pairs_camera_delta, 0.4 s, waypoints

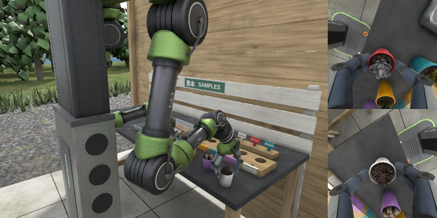R 252 256 855, 1 97 25, -97 7 -23, 58, tips 0 -39 146, 12 35 147, -12 37 147. L 23 187 1137, 0 97 25, 55 -21 81, 48, tips 0 33 145, 12 -33 146, -12 -33 146. Base. Camera 1320, -1 -97 -25

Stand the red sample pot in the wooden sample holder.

R: grip=-23 thumb thumb_x=+0 thumb_y=+4 thumb_z=+0 index index_x=+0 index_y=-3 index_z=-1 middle middle_x=+0 middle_y=-8 middle_z=+0 | L: position x=+0 y=+0 z=+0 grip=-15 thumb thumb_x=+0 thumb_y=-6 thumb_z=-1 index index_x=+0 index_y=+5 index_z=-1 middle middle_x=+0 middle_y=+5 middle_z=-1 | base forward=+0 left=+0 turn_left=+0.0
